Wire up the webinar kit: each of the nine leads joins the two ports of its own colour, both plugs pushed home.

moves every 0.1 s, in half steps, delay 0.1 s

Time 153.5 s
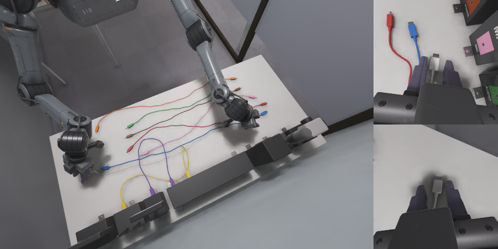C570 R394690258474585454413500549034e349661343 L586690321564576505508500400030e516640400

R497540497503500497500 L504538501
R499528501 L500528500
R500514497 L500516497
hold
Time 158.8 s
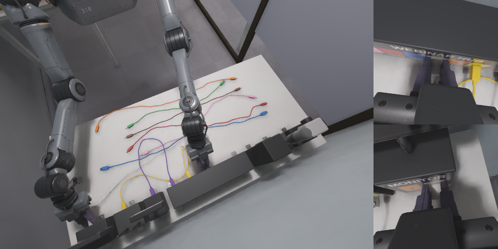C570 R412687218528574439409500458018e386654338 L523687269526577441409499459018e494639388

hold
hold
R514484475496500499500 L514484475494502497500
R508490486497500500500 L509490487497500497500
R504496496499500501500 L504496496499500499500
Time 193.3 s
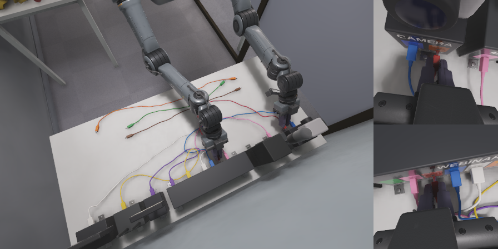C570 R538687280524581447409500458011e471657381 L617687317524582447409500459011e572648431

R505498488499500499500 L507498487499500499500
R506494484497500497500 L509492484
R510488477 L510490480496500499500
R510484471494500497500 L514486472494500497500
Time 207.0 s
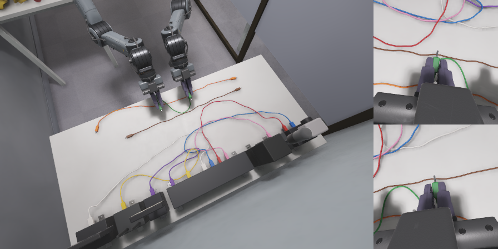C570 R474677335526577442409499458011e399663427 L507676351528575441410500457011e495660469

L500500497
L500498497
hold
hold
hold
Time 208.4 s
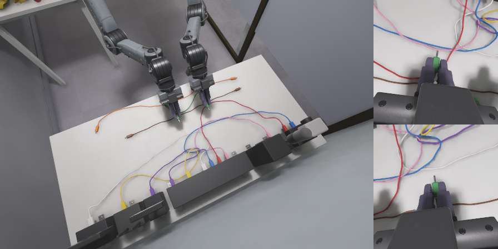C570 R496677322526577442409499458011e422663413 L530676337528576441410500457011e519660455

B551535500
B549533499
B544530499
B538526500
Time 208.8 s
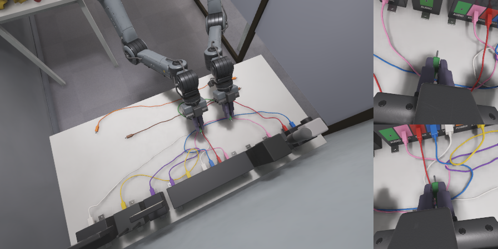C570 R523676305526577442409500458011e451663396 L556676321528575441410500457011e547660438

L499502501 B531521500
R497502503 B522515500
B512509500
hold
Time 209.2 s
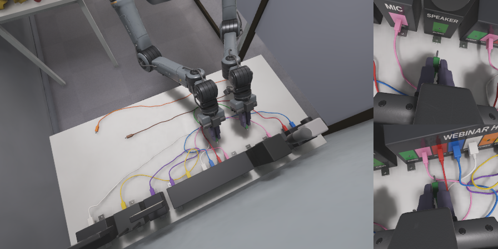C570 R537676297526577442409500458011e462663390 L570676313528575441410500457011e558660431

hold
hold
hold
hold
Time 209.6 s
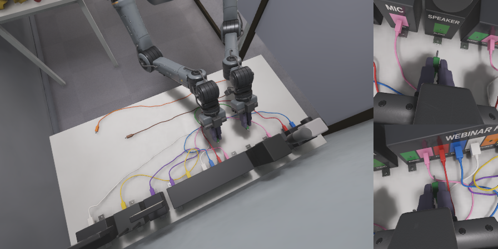C570 R536677298526577442409499458011e462663390 L569676313528576441410500457011e558660431

hold
hold
hold
hold
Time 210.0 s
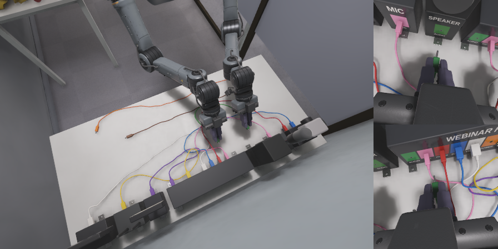C570 R536677298526577442409499458011e462663390 L570676313528576441410500457011e558660431

R504502490 L506512484
R506504481 L511528470
R509506476 L516538455
R509506476501500499500 L518540448500500500500
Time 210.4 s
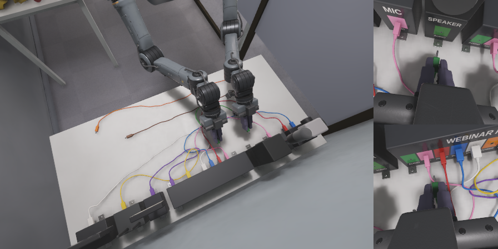C570 R537677295526577442409499458011e464661389 L571680309528576441410500457011e556657427

R508506480 L516530455
R505504486 L513516468
R504502493 L506506484
hold
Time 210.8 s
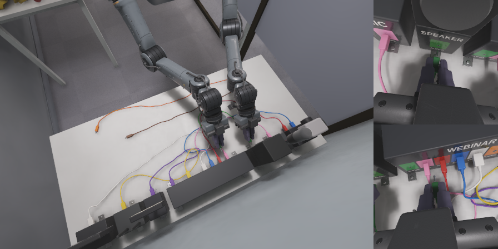C570 R539678291527577442409500458011e467659388 L575686300528576441410500457011e554652422

hold
hold
hold
R500500500 L503500494501500501500
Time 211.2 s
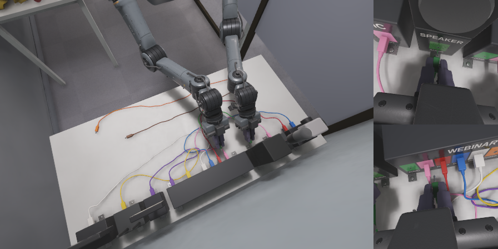C570 R539678291527577442409500458011e467659388 L575686300528576441410500457011e554651422

L504500490
L505498486
L505500486
L507498487499500499500
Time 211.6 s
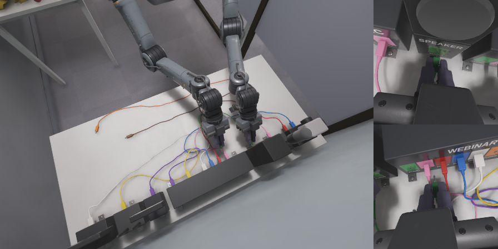C570 R539678291527577442409500458011e467659388 L576686297528576442410500457011e554648419

L509496487
L509494484496500499500
L511492483494500497500
L512490481494500497500
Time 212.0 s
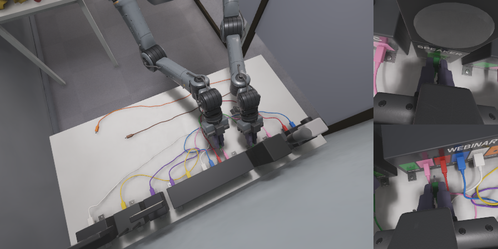C570 R539679291527577442409500458011e467659388 L577686295528576441410500457011e554645417

L515488481494500497500
L516486477493500496500
L517486475
L519484474
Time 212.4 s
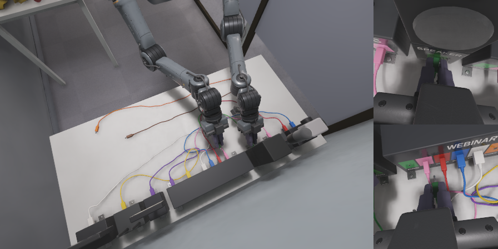C570 R538679292527577442409500458011e467659388 L577686295528576441409500457011e554644416

L519484474490498496500
hold
hold
L513490482494500497500
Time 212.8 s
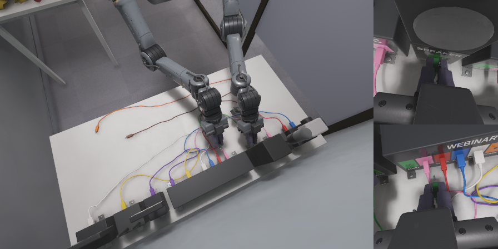C570 R538679292527577443409500458011e467659388 L577686295528576441410500457011e554644416

L507494490499500499500
L503498497
L499502501500500500500
hold
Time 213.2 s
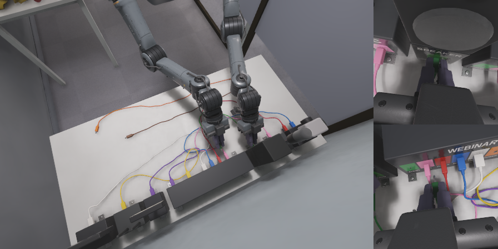C570 R539678291527577442409500458011e467659388 L577686295528576441410500457011e554646417

L499502501
hold
hold
L497502503501500501510
L497502503501500501508
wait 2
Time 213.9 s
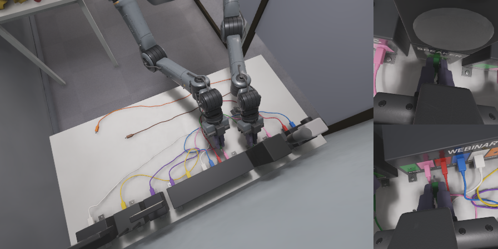C570 R539678291527577442409500458011e467659388 L577686295527576441410500457016e554646417

hold
hold
L499492504
L495478514
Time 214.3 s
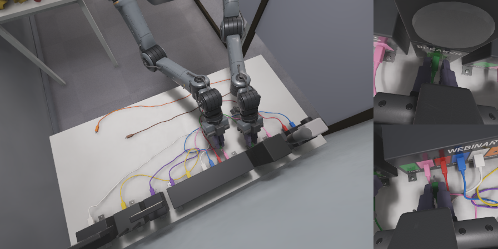C570 R539678291527577442409500458011e467659388 L576686296527576441410499457019e554647418

R507500504 L500468527
R522500512 L512464543
R542502519 L529466551
R558508526 L545478552
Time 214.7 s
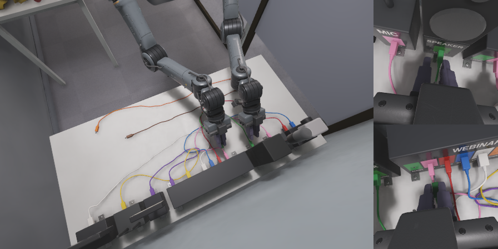C570 R544679293527577442409500458011e469658388 L579678304527576441410499457019e557654425

R556522513501498501500 L546488542
R539538490 L535494530
R520538475500500500500 L519496515
R510522474 L506500505
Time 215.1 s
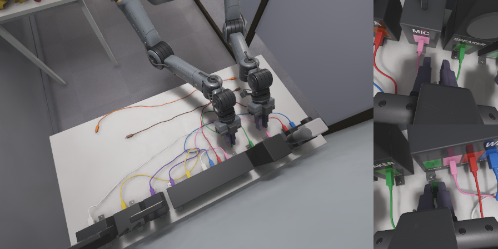C570 R553685293526578443409500458011e474654387 L586676311527576441410499457019e560658429

R508510483
hold
hold
hold
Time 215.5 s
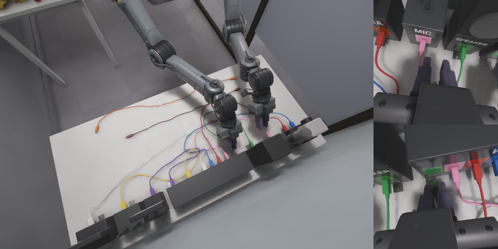C570 R554687290527578443409500458011e477651386 L587677312527576442410499457019e560658430

R499500499
hold
hold
R503498494
R508498488499500499500
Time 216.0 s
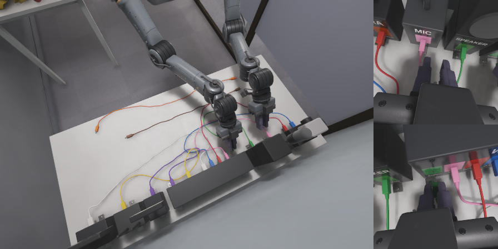C570 R554687290527578443409500458011e477650386 L587677312527576442410499457019e561658430

R509498484
R508500486
R505496486499500499500
R505494486
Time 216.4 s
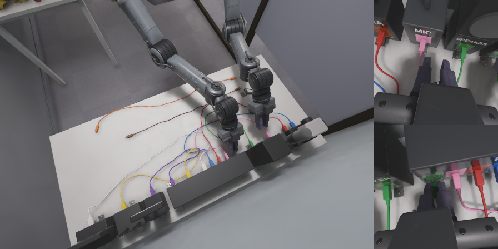C570 R555687287527577442409500458011e479648384 L587677312527576442410499457019e561658430

R505492483496500499500
R506490478494500497500
R507488477493500496500
R507486477
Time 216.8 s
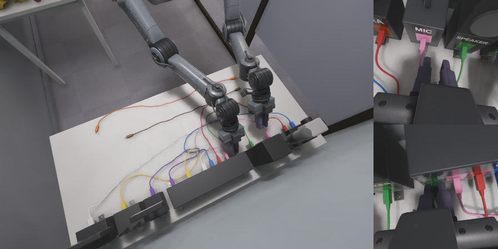C570 R556687285528577442410501457011e480645383 L586677312527577442410500457019e561658430

R507486474493500496500
R507484471
R509484470
hold
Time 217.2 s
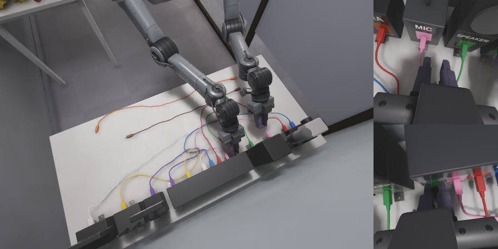C570 R556687285528577442410501457011e480644382 L586677313527577442410499457019e560658430

R510484468490500496500
hold
R509484470
hold
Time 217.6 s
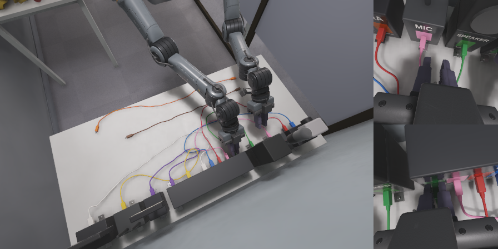C570 R556687285528577442410500457011e481644382 L586677313527577442410499457019e560658430

R507484471
R505488480494500497500
R504494490499500499500
R501498496500500500500
R500500503500500500500
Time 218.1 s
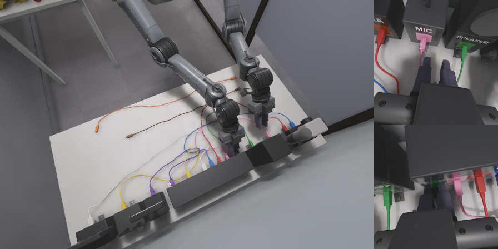C570 R556687285528577443410501457011e480645382 L586677312527577442410499457019e561658430

R500502503
hold
hold
hold
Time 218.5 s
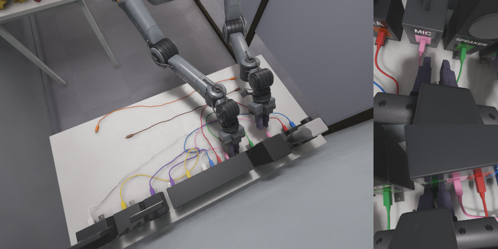C570 R556687285528577442410501457011e480646383 L587677311527576441410499457019e561658430

R500502503501500501510
R500502503501500501508
hold
hold
hold
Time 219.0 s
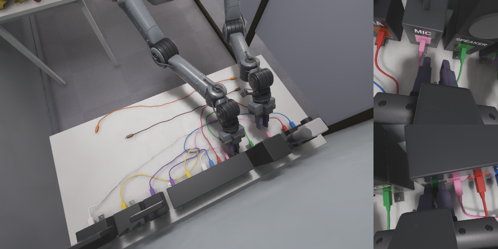C570 R556687285527577442410500457011e480645383 L587677311527576441410499457019e561658430

R499500501
R499496501 L501498501500498500500
R495484509 L509500508500492500500
R489472517500502500500 L519502518500482500500
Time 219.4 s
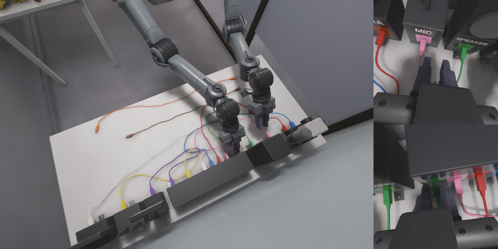C570 R556686286527577443410500457019e479647384 L587676312528576442410499456019e561659430

R474468522500514500500 L531504528500470500500
R460472523500528500507 L540504536500462500504
R454482518500538500500 L547506543500456500500
R450494511500544500500 L552504547500450500500
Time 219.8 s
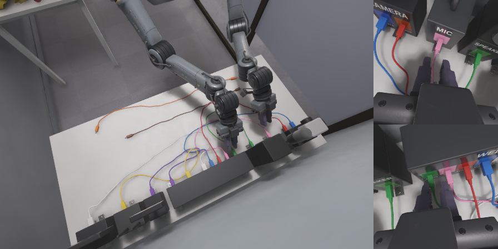C570 R549680291519577439404501471019e475651384 L594677319541576450424499435019e569657432

R447500508499548501500 L554504547501450499500
R446502505499550501500 L554506547501450499500
R445504504500550500500 L553506549500448500500
R446502505500548500500 L552504547500448500500
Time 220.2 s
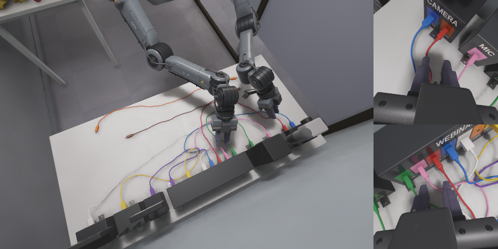C570 R538680293496577436400501506026e474648381 L606679330558576470454500411023e579651430

R446502505500548503500 L553504546501450501500
R446502505500550503500 L554506547501450501500
R448502507501548501500 L553506549500450500500
R448504509500548500500 L552504550500450500500
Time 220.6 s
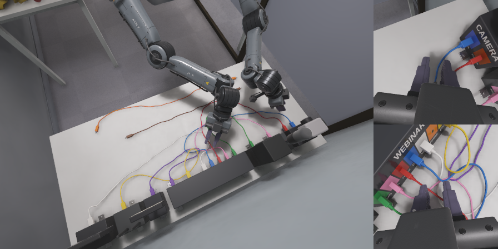C570 R526681294473577442409500542026e479640377 L618680340564576494492499400023e583643426

R447504508500548500500 L550506549501450501500
R449502508501546501500 L550506546501450501500
R456500506501542501500 L546504542500456500500
R462502506501536501500 L540502536500462500500
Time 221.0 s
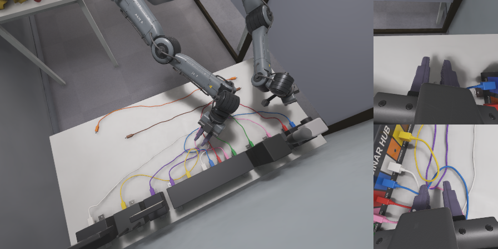C570 R515681296454577455430500571026e486632377 L630681351561577519530500405023e583637422

R471502506500526500500 L528504528500470500500
R480502504500516500500 L518502516500480500500
R490500502499508501500 L510502509
hold
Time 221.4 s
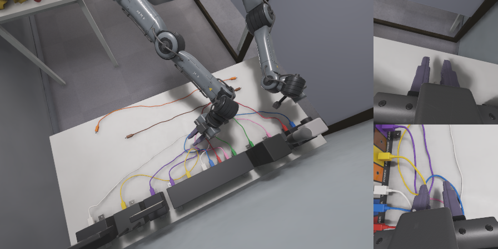C570 R509682297447577464444500583026e488629378 L636682356556577531548500412023e581634419

hold
hold
hold
B496495500
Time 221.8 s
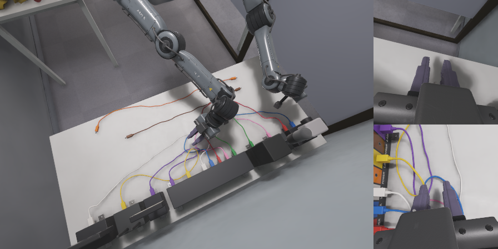C570 R509682297446576464444500583026e488629378 L636682357557577531548499412023e581634419

B490486500
B482476500
R489502500 B476467500
B471459500
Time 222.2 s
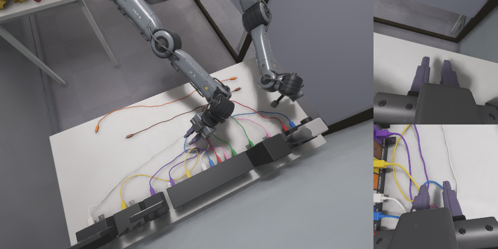C570 R501681299446576464444500583026e476629380 L627681358557577530548499412023e569634422

B467454500
B464451500
B463449500
B464450500
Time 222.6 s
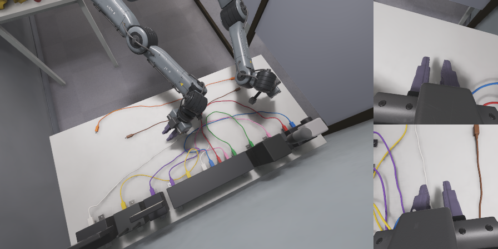C570 R478682303446576464444500583026e457629384 L605682362557577530548499412023e550634425

B465453500
B469457499
B473463500
B479471500
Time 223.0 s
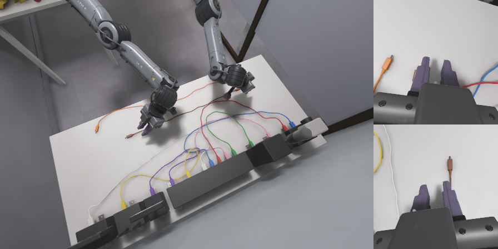C570 R449682309446576464444500583026e426629390 L576682368557577530548500412023e519634431

B486480500
B493489500
hold
hold
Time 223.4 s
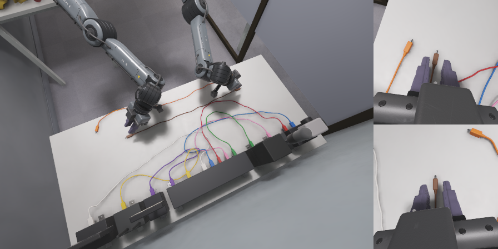C570 R440682311446576464444500583026e419629391 L566682370557577530548500412023e512634433

hold
hold
hold
hold
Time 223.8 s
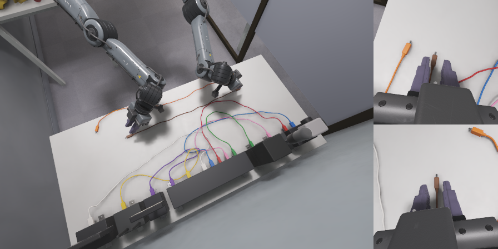C570 R441682310446576464444500583026e419629391 L568682370557577530548499412023e513634433

hold
R494510495 L507510504500502500500
R488522489 L513522507500504500500
R481534485500502500500 L519534509500506500500
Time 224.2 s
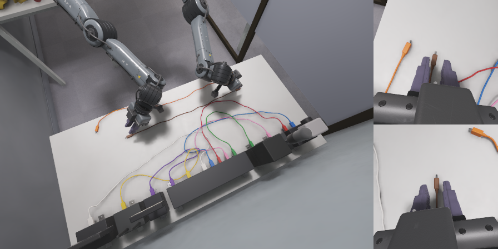C570 R440683309446576464444500583026e418630391 L568683370557577530547499412023e513636433

R482540484 L519542509500506500500
R487544488 L514544508
R493542493 L507542504500502500500
R497534497 L503532500
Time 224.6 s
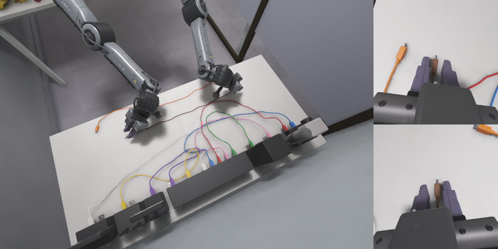C570 R436692307446576465445499583026e416633390 L572692372558577528544500410023e511639435

R500524500 L499522499
L499510499
hold
R501500499
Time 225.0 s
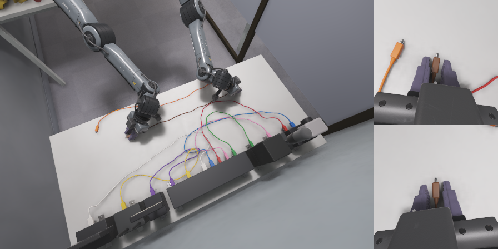C570 R436696307446576464445500583026e416634391 L572696372558577528544500410023e510640434

R500500500501500499474 L500500500500500500477
R500500500
hold
hold
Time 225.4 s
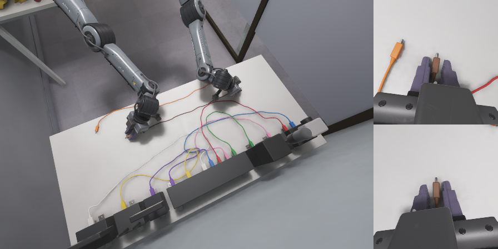C570 R436696307447577465445500583026e415634391 L572696372558577528544500410023e510640435

hold
hold
hold
hold
R501480501 L499478499
